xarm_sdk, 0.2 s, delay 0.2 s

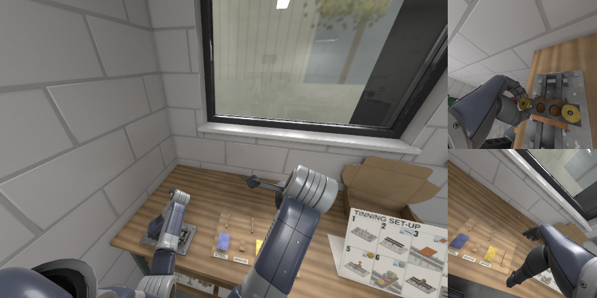R 466 -38 398, 0 0 -100, 100 0 0, 96, tips 15 -12 123, 21 106 124, 4 106 125, -13 107 122, -28 104 102. L 414 444 90, 0 1 -100, 65 -76 -1, 22, tips 15 -27 124, 24 -64 125, 6 -64 126, -10 -43 56, -22 -42 52. Base. Camera 119 30 803, 82 27 -51, 31 -95 0
right.set_servo_cartesian([466.0, -38.3, 398.4, -179.9, 0.1, 90.0])
right.set_gripper_position(850)
right.move_thumb(14.9, -12.0, 123.1)
right.move_index(21.1, 105.6, 124.2)
right.move_middle(3.9, 106.3, 125.3)
right.move_ring(-12.5, 106.7, 121.6)
right.move_little(-28.1, 104.4, 102.2)
left.set_servo_cartesian([414.0, 444.3, 89.8, -179.4, -0.3, 40.6])
left.set_gripper_position(199)
left.move_thumb(15.1, -26.8, 124.4)
left.move_index(24.3, -64.1, 125.5)
left.move_middle(6.2, -64.4, 126.0)
left.move_ring(-10.0, -42.5, 56.3)
left.move_little(-22.1, -41.7, 51.6)
base.move(0.0, 0.0, 0.0)

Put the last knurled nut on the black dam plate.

right.set_servo_cartesian([466.0, -38.4, 398.4, -179.9, 0.1, 90.0])
left.set_servo_cartesian([413.6, 444.8, 77.5, -179.4, -0.1, 40.7])
left.set_gripper_position(67)
left.move_thumb(16.1, -38.0, 121.7)
left.move_index(23.0, -58.5, 124.3)
left.move_middle(6.0, -58.5, 124.0)
left.move_ring(-10.1, -42.6, 56.4)
left.move_little(-21.8, -41.7, 51.6)
base.move(0.0, -0.1, 0.0)
